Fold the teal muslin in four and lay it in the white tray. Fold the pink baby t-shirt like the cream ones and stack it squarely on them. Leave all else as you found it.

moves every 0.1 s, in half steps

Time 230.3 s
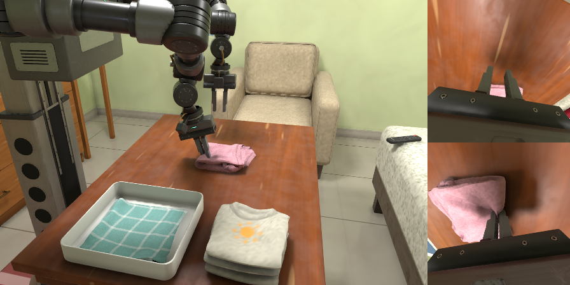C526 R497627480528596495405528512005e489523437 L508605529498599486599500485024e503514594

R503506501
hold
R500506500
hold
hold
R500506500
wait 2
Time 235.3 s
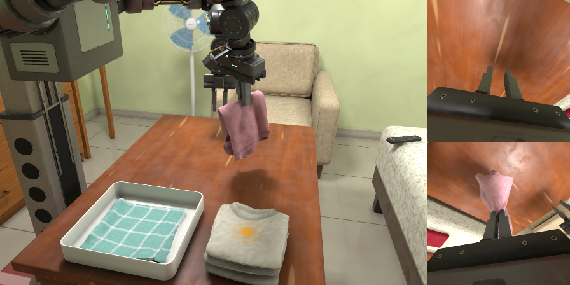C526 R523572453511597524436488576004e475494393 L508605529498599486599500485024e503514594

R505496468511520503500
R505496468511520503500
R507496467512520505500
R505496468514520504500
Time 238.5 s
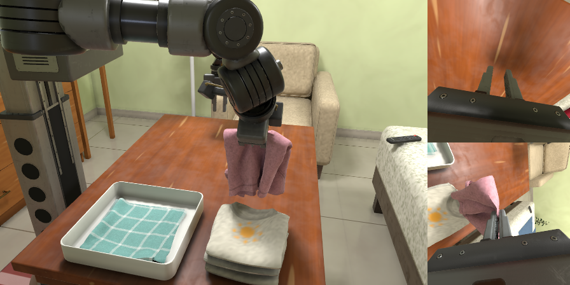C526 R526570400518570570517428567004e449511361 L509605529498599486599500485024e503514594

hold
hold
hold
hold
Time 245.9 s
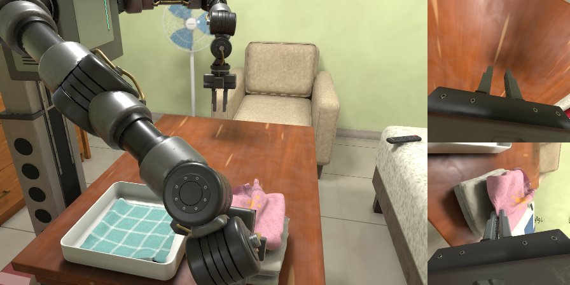C526 R517607367521559578515419557004e457542373 L509605529498599486599500485024e503514594

R500502496498500501500
R499504494496502500500
R500504491494502501500
R501504488492502502500
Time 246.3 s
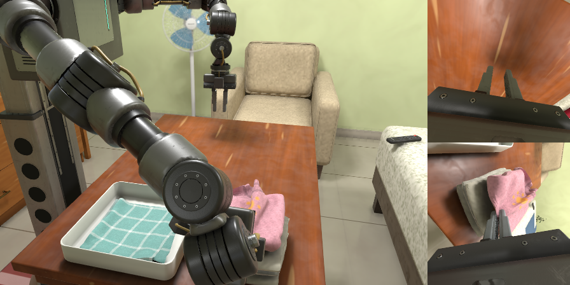C526 R516607366521561576516421559004e457540372 L508605529498599486599500485024e503514594

R501504488490504503500
R498504488488504504500
R498504488488502504500
R498504488487502505500
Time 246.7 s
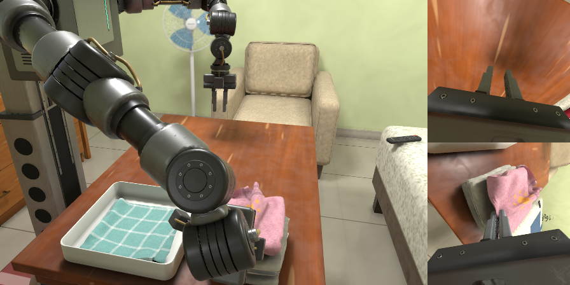C526 R516608364521567571519426564004e457536370 L508605529498599486599500485024e503514594

R498504488487500505500
R498502488488500504500
R499504489490500503500
R497504490490500503500
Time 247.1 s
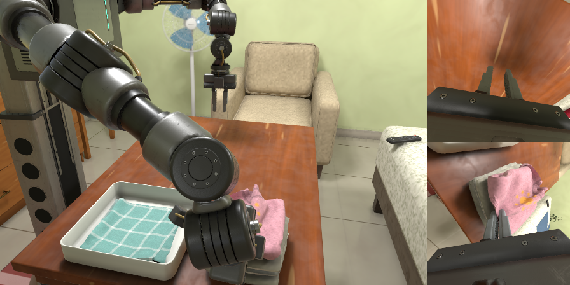C526 R515608361520573565521432570004e457532369 L509605529498599486599500485024e503514594

R498506492490500503500
R499504494
R502502499
R501502502
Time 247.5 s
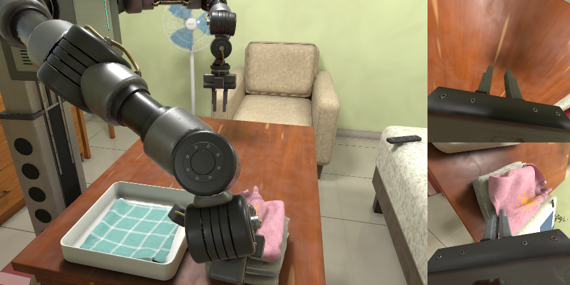C526 R515609360519576562522435573004e456531368 L508605529498599486599500485024e503514594

R503504505
R504504507502500499500
R503504510504500500500
R503504510
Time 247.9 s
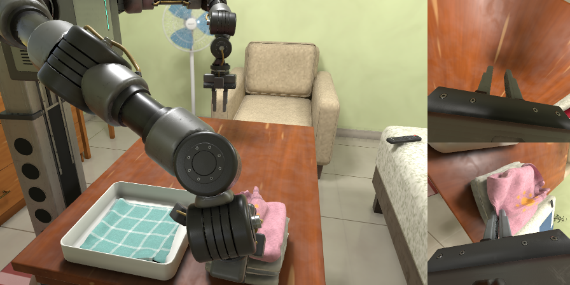C526 R515609362519575563522434572004e457531369 L508605529498599486599500485024e503514594

R504504507502500499500
R503502505502500499500
hold
hold
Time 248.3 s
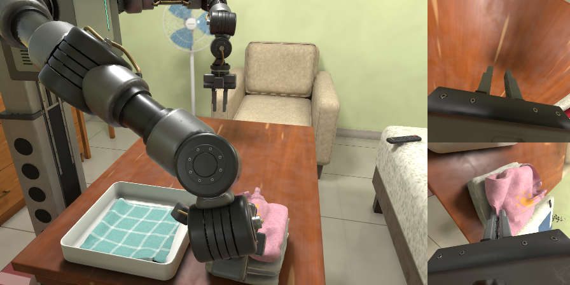C526 R516609363519574564522433571004e457532369 L508605529498599486599500485024e503514594

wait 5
R500502500500500500516
hold
hold
hold
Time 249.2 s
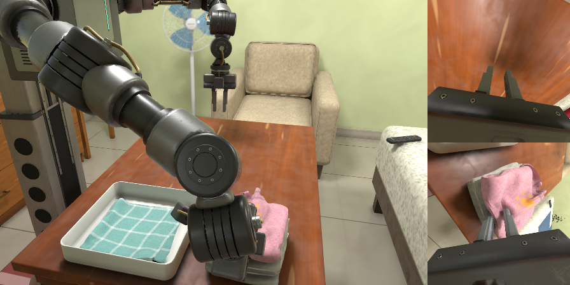C526 R516609363519574564522433571020e457532369 L508605529498599486599500485024e503514594

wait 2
R499502494497500499500
R497500486494500501500
R494496480490500503500
R494492476488500504500
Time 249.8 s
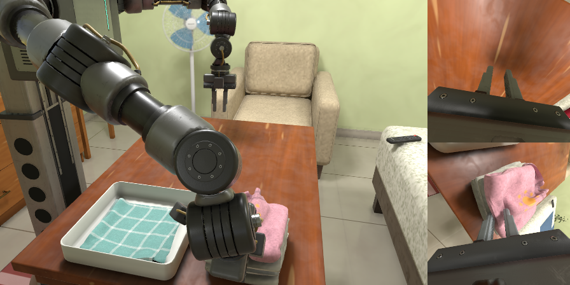C526 R515608361519577561522436574020e456530368 L508605529498599486599500485024e503514594

R492490472487500505500
R492488472485500506500
R493484474485500506500
R494478480487500505500
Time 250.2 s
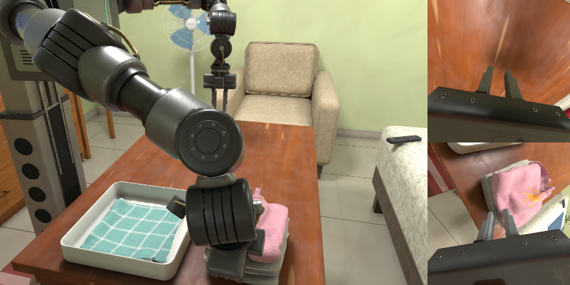C526 R514605355516583553524445580020e456525367 L509605529498599486599500485024e503514594

R496476488488500504500
R499476494492500502500
R501480497494500501500
R499488498
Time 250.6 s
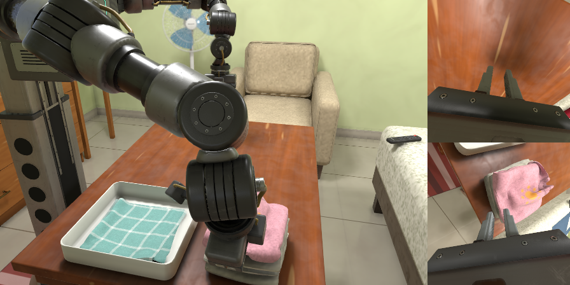C526 R513600353515587547525451583020e455519366 L508605529498599486599500485024e503514594

R500494500498500501500
hold
hold
hold
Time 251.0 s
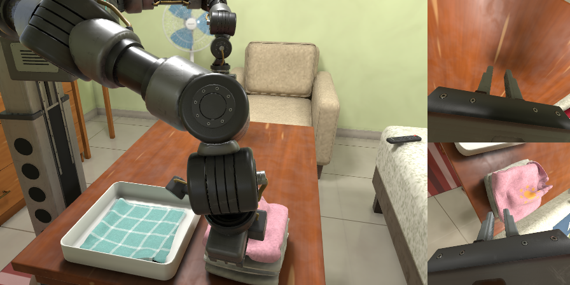C526 R513599353514587546525451584020e455518365 L508605529498599486599500485024e503514594

R499498503497494499500
R501492506495488498497
R503486510492484498500
R502482512489480497500
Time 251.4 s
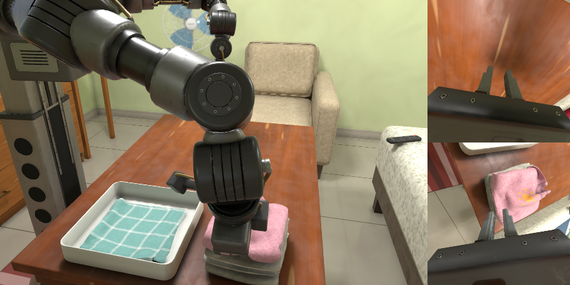C526 R514597355512589544517455588017e455515366 L509605529498599486599500485024e503514594

R503478514488476495500
R503478514488472495500e506468508
R504480516488472495500e508474511
R504482520486472496496e506474508
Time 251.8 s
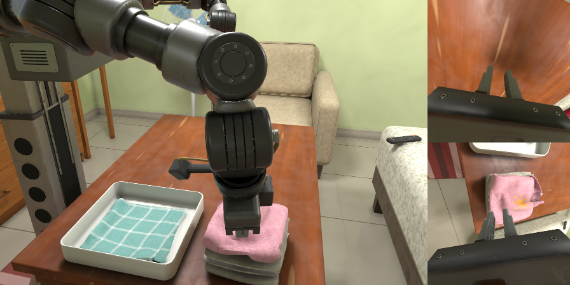C526 R514592358507592538498463593013e456510366 L508605529498599486599500485024e503514594

R506484524486470496500e506474508
R506486524488470495500e505478509
R506490524489472497500
R506490524489472497497
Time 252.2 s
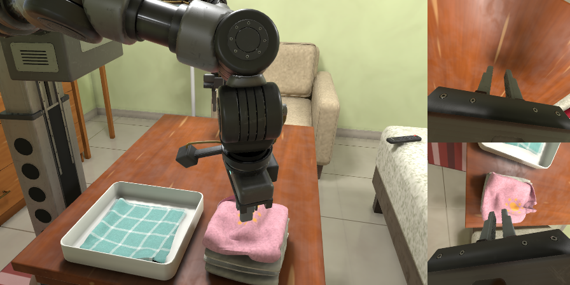C526 R516589363503595530477471593010e457506368 L508605529498599486599500485024e503514594

R505492527488470495500
R506494528488472495500
R508494528490472494500
R508496528490472494500
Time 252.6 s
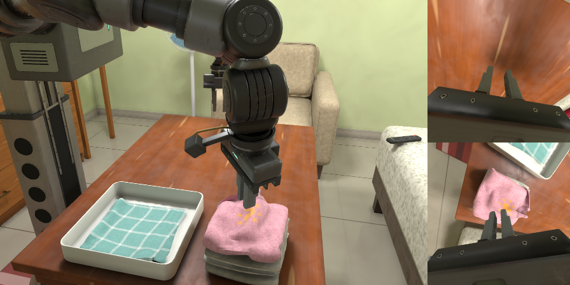C526 R517587369501597523456480588010e458502369 L508605529498599486599500485024e503514594

R509498529488470495500
R509498529489470497503
R507498530491472496500
R507500530491472496494
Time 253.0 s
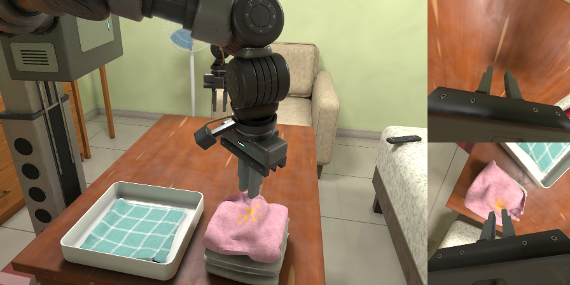C526 R519587375501599516438488578013e459499370 L509605529498599486599500485024e503514594

R508502532491470496500e511492512
R508504532491470496500e513502511
R509506534492470498500
R510508531492470498500
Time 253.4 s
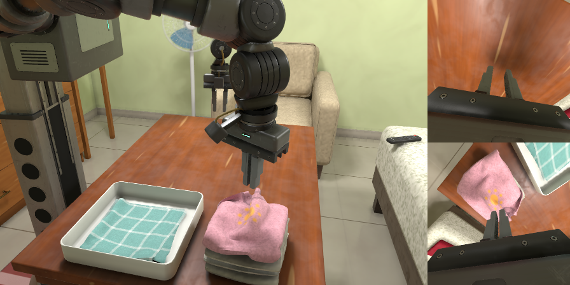C526 R520587381500600510424494565005e461499373 L508605529498599486599500485024e503514594

R509510534492470498500
R510510536493470499495
R510512536493470499500
R512514535495470498500
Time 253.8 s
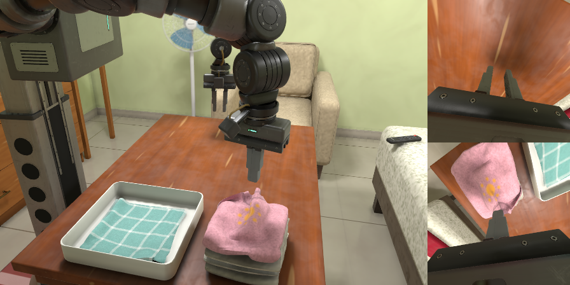C526 R523589389500600504410498544000e465498377 L508605529498599486599500485024e503514594

R510516531495472498500
R508514528496474500500
R506510524496480500500
R505508518497486499500e506502508
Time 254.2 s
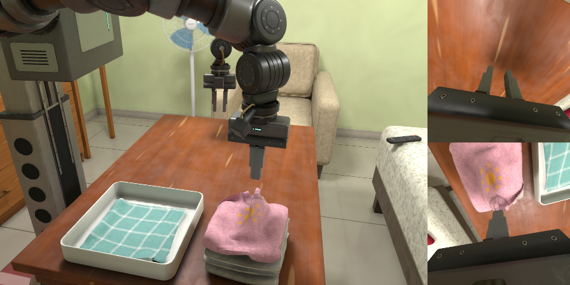C526 R524591395500600500404500528000e469498382 L509605529498599486599500485024e503514594

R501506511497492499500e504506503
R501504502500496500500
R500502500
hold
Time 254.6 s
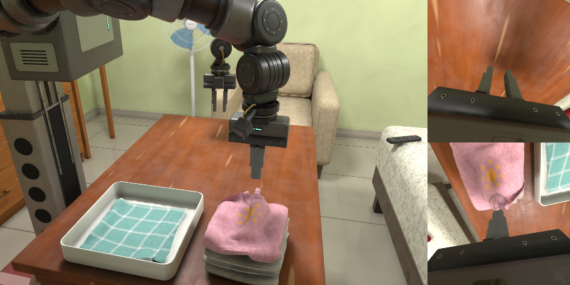C526 R525592395500600500403500525000e469500382 L508605529498599486599500485024e503514594

hold
hold
R500504500
R499508503
R499512503
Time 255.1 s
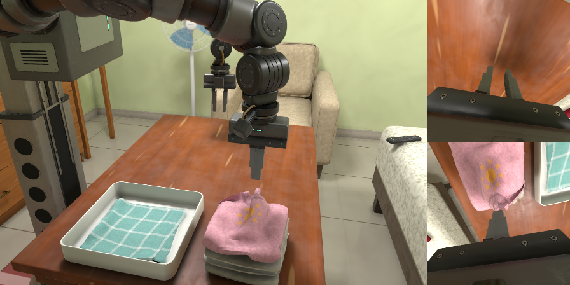C526 R525593396500600500403500525000e469500382 L508605529498599486599500485024e503514594

R500512504
R499512503
R499512503
R499514503
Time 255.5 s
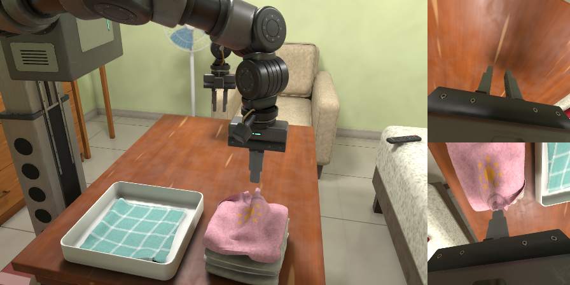C526 R524595396500600500403500525000e470502382 L508605529498599486599500485024e503514594

R501514502
R499514503
R499514503
R499514503499502498500
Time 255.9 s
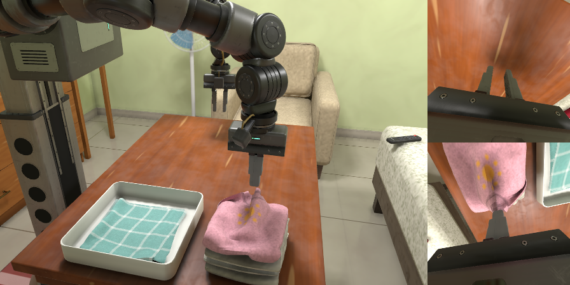C526 R524598397500600500403500525000e470503382 L509605529498599486599500485024e503514594

R501512502
R500512500500500500500
R500514500
R498514501
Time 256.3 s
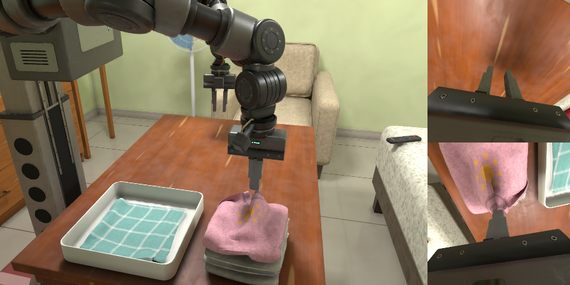C526 R524600397500600500403500526000e471505383 L508605529498599486599500485024e503514594

R501514502
R500514500
R500514500
R500512500
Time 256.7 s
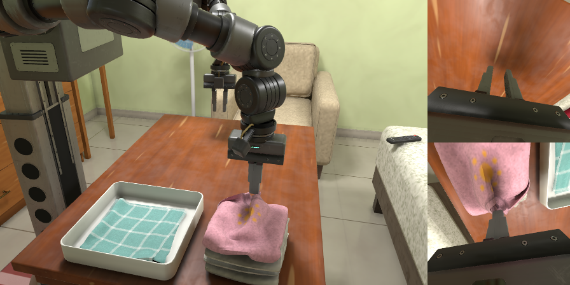C526 R524602397500600500403500526000e471507383 L508605529498599486599500485024e503514594

R500512500
R500514500
R500514500
R500514500
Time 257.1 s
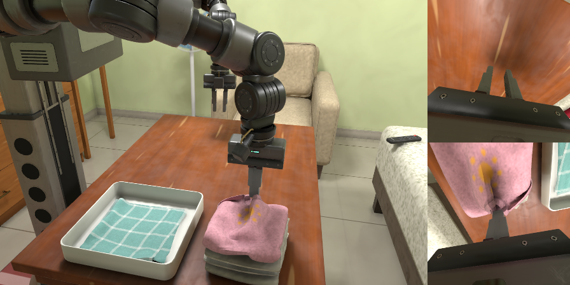C526 R525605397500600500403500526000e471508383 L508605529498599486599500485024e503514594

R500514500
R500514500
R500514500
R498512501
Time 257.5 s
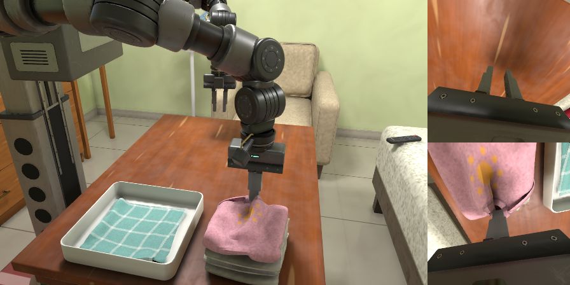C526 R525607397500600500403500526000e472510383 L508605529498599486599500485024e503514594

R498510501
R500506500
hold
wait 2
R500506500
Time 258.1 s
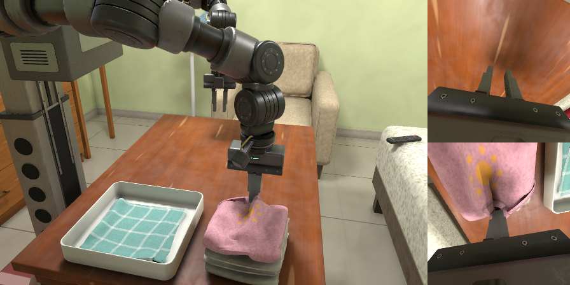C526 R524608397500600500403500526000e472511383 L508605529498599486599500485024e503514594

R500512500500500500513
R500514500
R500510500500500500522
hold
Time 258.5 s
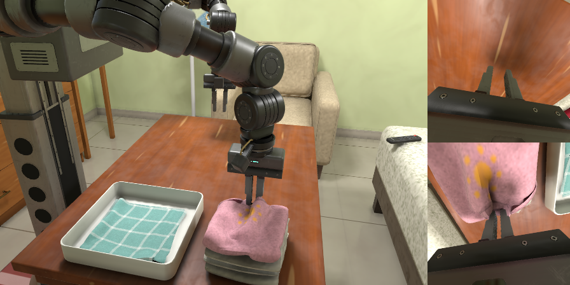C526 R524610397500600500403500526016e472512384 L509605529498599486599500485024e503514594

R498504501500500500515
R496502502
R496502502500500500508
hold
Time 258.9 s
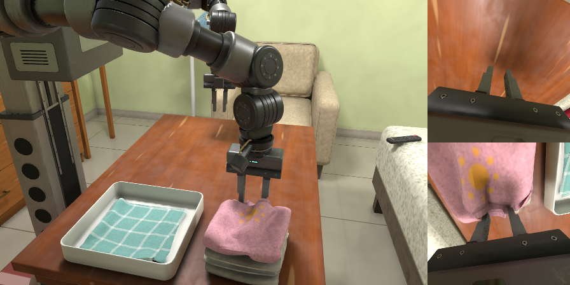C526 R524610397500600500403500526039e472512383 L508605529498599486599500485024e503514594

R498502501500500500507
R499502503
R499502503
hold
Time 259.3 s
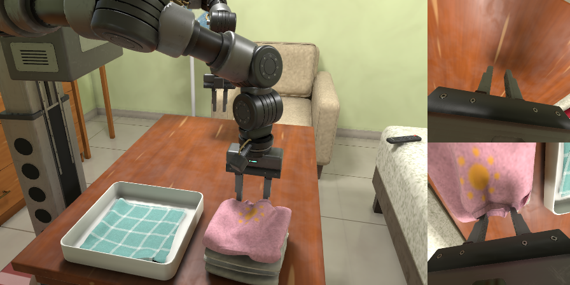C526 R524610398500600500403500526046e472512383 L508605529498599486599500485024e503514594

hold
R500496500
R498486501
R498476501
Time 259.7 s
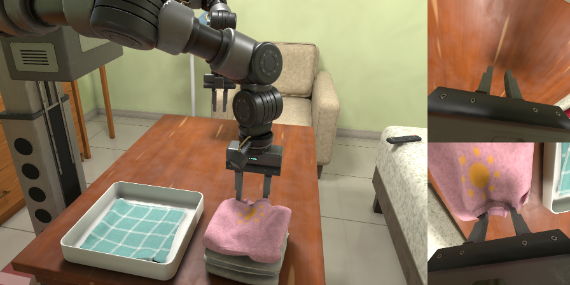C526 R524608398500600500403500526046e471511383 L509605529498599486599500485024e503514594

R500472500
R501468502
R500466504e494462497
R501464506
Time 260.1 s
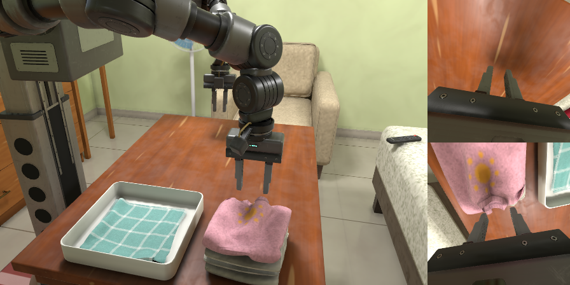C526 R524601398500600500403500526046e471506382 L509606529498599486599500485024e503514594

R500462509
R501466511
R502470508
R503478505
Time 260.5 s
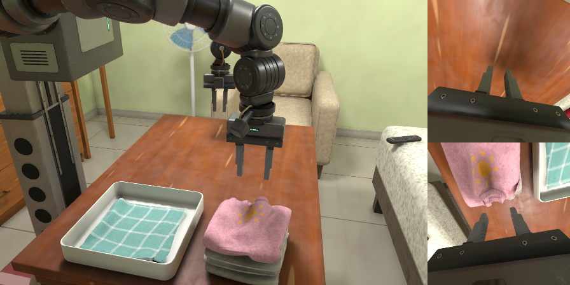C526 R524593400500600500403500526046e470501383 L508605529498599486599500485024e503514594

R502482504
hold
hold
hold
hold
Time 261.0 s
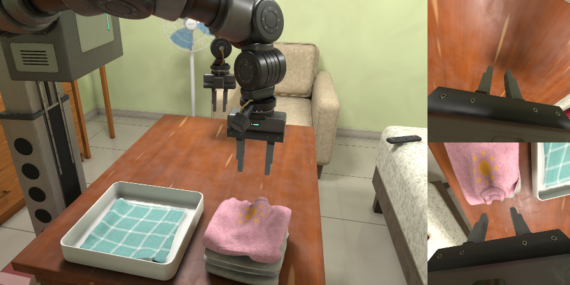C526 R524592401500600500403500526046e470500383 L508605529498599486599500485024e503514594

R502506495500500500506
R502510487500500500520
R507518478
R507522471500500500526
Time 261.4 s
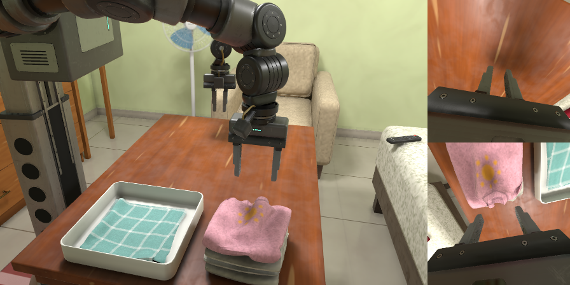C526 R525594397500600500403500526073e470501383 L508605529498599486599500485024e503514594

R509526470
R507528471499500498504
R505532475
R503532480
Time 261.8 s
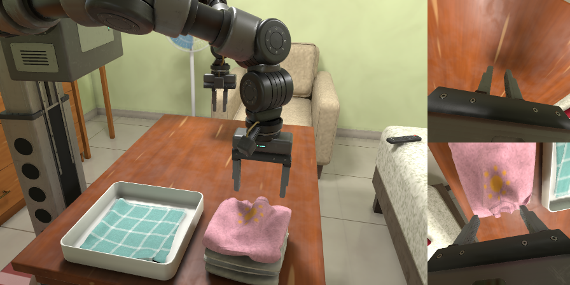C526 R527600392500600500403500526083e471505383 L508605529498599486599500485024e503514594

R501528488
R499522494
R498512496
hold
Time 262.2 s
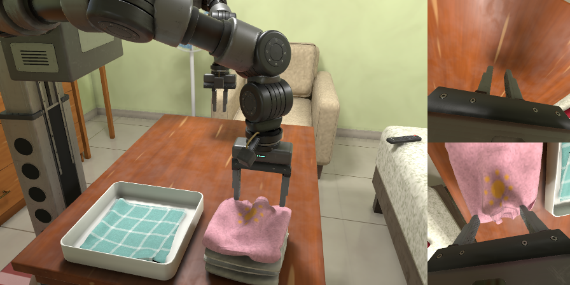C526 R526603390500600500403500526083e471508383 L509605529498599486599500485024e503514594

R500502500
hold
hold
R501506502
R501512502501500502500
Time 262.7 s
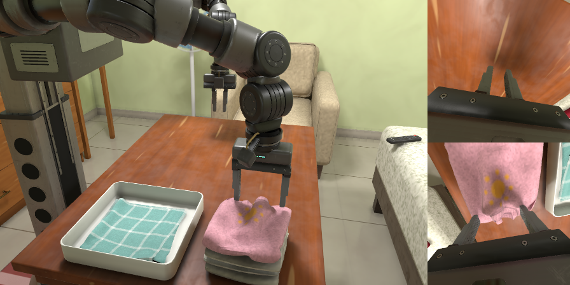C526 R526604390500600500403500526083e471508383 L508605529498599486599500485024e503514594

R501514502
R500514500
R500514500
R500514500
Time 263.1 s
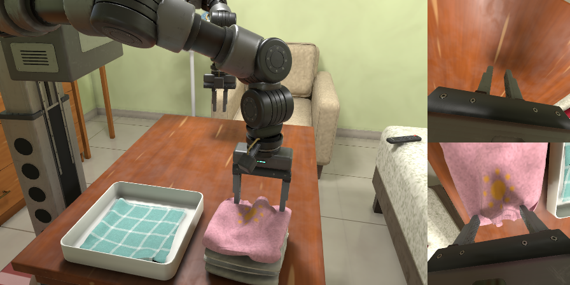C526 R527606390500600500403500526083e472510384 L509605529498599486599500485024e503514594

R500512500
R500514500
R500514500
R500514500
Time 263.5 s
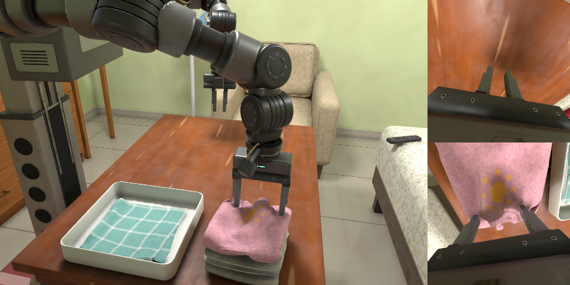C526 R527609390499600500403499526083e472512384 L509605529498599486599500485024e503514594

R500512500
R501514502
R501514502
R500502500
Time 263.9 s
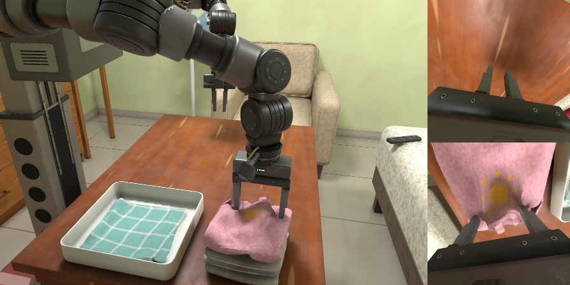C526 R527611390500600500403500526083e472514384 L508605529498599486599500485024e503514594

hold
R500500500
hold
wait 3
R500504500501500502500
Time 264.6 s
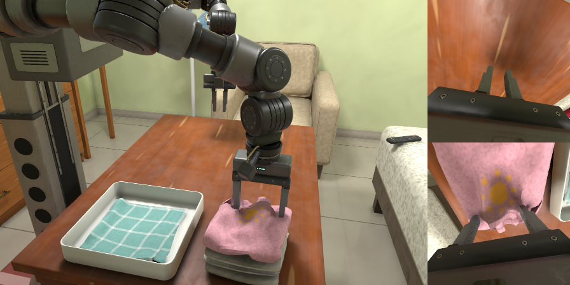C526 R527610390500600500403500526083e472513384 L508605529498599486599500485024e503514594

R499506498503500505500
R499506498502500508500
R500506500502500508500
R498506501501500506500
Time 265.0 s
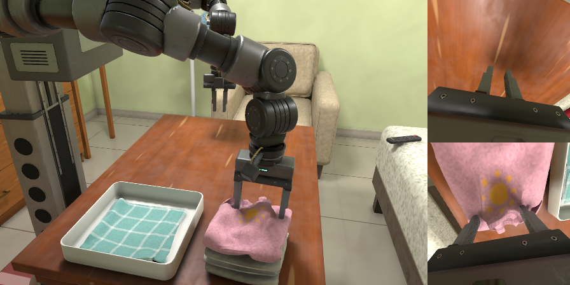C526 R527610390496600501403496526083e474514387 L508605529498599486599500485024e503514594

R498504501502498504505
R497504499
R496506500501500502510
R495504503
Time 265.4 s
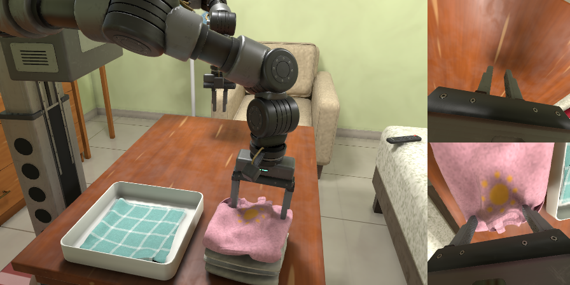C526 R526610391494600502403494525093e475514388 L508605529498599486599500485024e503514594

R495504503500500500505
R492504502
R492504502501500502505
R493504504
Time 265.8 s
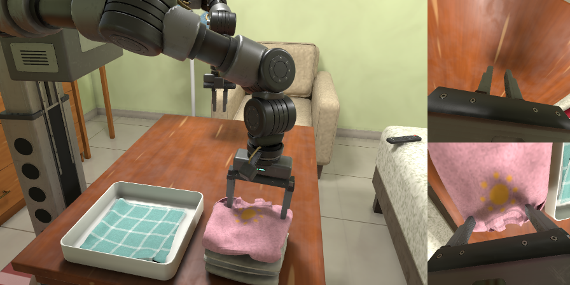C526 R525610391494600502403494525103e474514386 L508605529498599486599500485024e503514594

R495504503501500502504
R495504503
R495504503500500500500
R495504503
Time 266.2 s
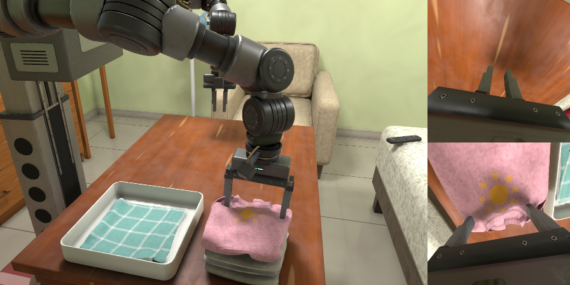C526 R524610391494600502403494525107e473514386 L508605529498599486599500485024e503514594

hold
hold
hold
R498492501
R498480501
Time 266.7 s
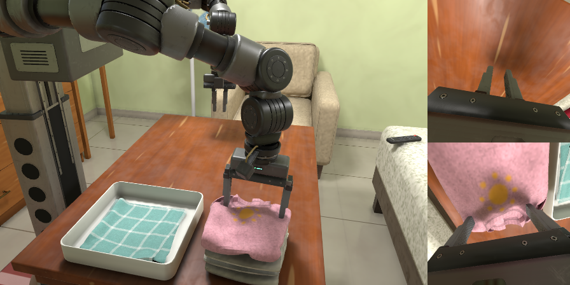C526 R524610392494600502403494525107e473513385 L509605529498599486599500485024e503514594

R500464500
R501452497
R501442497
R497442495
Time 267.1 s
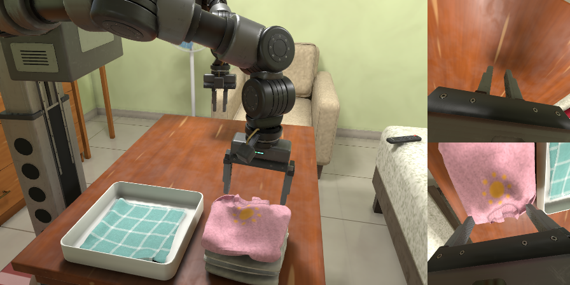C526 R524600391494600502403494525107e472507384 L508605529498599486599500485024e503514594

R493442486502504499500
R488446477504510498497
R481452469507516496500
R476458463509520495500
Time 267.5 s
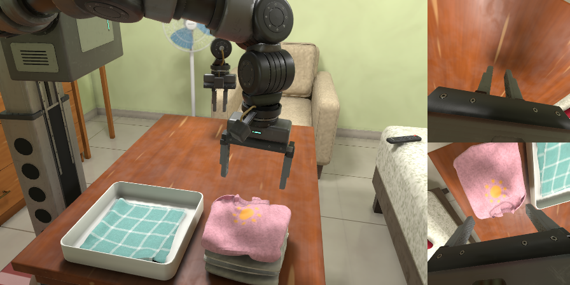C526 R522588387496600505405495531104e466500378 L509605529498599486599500485024e503514594

R471464459511522494500
R471470459511524494497
R470476457512524496500
R471478459512524496500e450486461
